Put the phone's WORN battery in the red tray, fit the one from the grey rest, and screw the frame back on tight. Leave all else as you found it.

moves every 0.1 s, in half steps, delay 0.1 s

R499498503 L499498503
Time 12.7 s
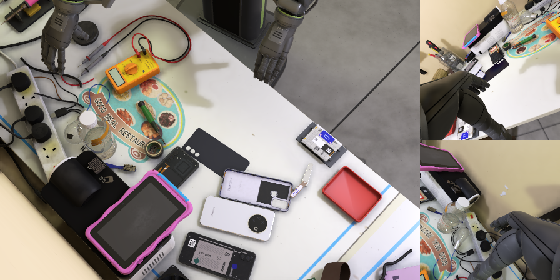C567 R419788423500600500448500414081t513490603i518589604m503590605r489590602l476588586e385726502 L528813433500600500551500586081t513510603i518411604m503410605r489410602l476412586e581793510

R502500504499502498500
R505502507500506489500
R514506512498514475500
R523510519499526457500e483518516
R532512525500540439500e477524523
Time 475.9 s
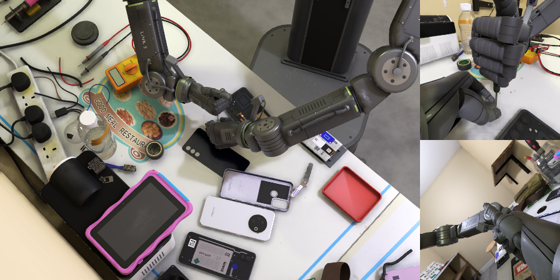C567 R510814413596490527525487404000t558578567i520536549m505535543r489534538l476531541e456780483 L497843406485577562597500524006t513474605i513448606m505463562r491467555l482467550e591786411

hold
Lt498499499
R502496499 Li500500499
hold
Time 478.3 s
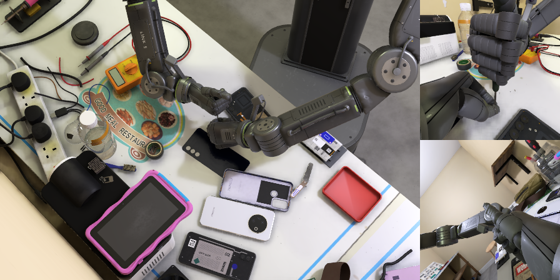C567 R510814413596490527525487404000t558578567i520536549m505535543r489534538l476531541e456780482 L497843406485577562597500524000t514468605i514458605m505463558r491466551l482466547e591786411

Lt499494498
R503496501 Lm500500499r500500499
R501492502
R501486502
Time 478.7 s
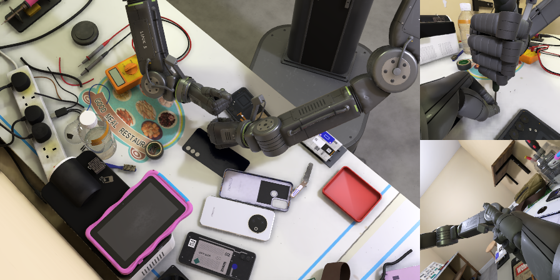C567 R510813413596490527525487404000t558578567i520536549m505535543r489534538l476531541e456780483 L497843406485577562597500524000t514468605i515458605m505463557r492466551l482466546e591786411

R501482502
R502480504 Lt500496499i500503499
R501478508 Lt499495499i500504498
Li500503499m500500501
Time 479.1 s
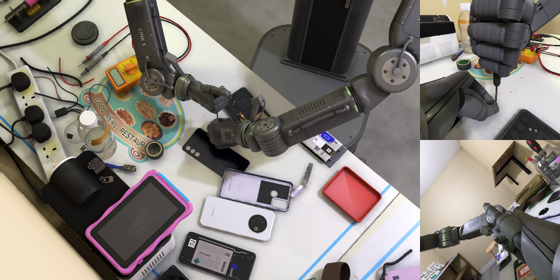C567 R510810413596490527525487404000t558578567i520536549m505535543r489534538l476531541e454778484 L497843406485577562597500524000t514466604i514459605m505463557r492466551l482466546e591786411

Lt499496499i500502499r500500501
Lm500500502r500500502l500501501
R503498501 Lt500495499i501504499
Li501503499
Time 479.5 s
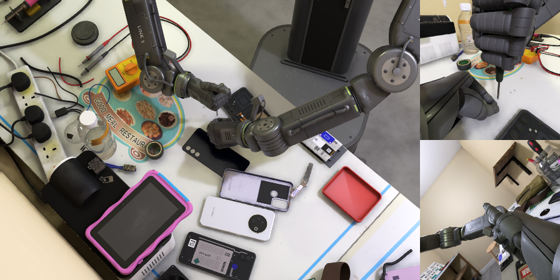C567 R510809414596490527525487404000t558578567i520536549m505535543r489534538l476531541e454777485 L497843406485577562597500524000t513467605i514458605m505463558r492466552l482467547e591786411

Li501504499
Lt500494498i501505498r500500499
Li500505498
Lt500498499i500501499m500500501r500500501l501500501
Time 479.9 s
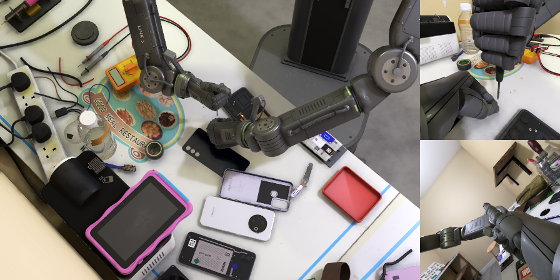C567 R510809414596490527525487404000t558578567i520536549m505535543r489534538l476531541e454777485 L497843406485577562597500524000t514466605i515457605m505463559r492466552l482467547e591786411

Lt499505499i499494500m500500503
Lt499508500i499491500m500500503r500500503l500500503
Lt499508500r500500502l500500501
Lt499507501m500500501l500500502
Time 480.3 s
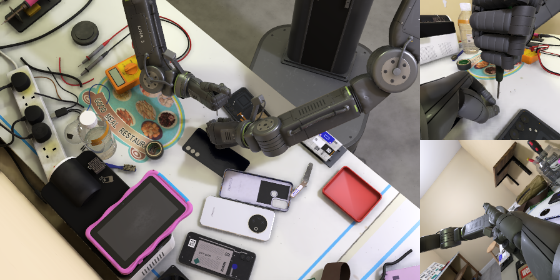C567 R510809414596490527525487404000t558578567i520536549m505535543r489534538l476531541e454777485 L497843406485577562597500524002t514471604i513450605m505463562r492466554l482467549e591786411

Lt498505500i499496500r500500501
Lt498504500
Lt498504501
Lt499499500i500501500
Lt501486496i502513496m500500498r500500498l500500498
Lt502474489i504524489m500500497
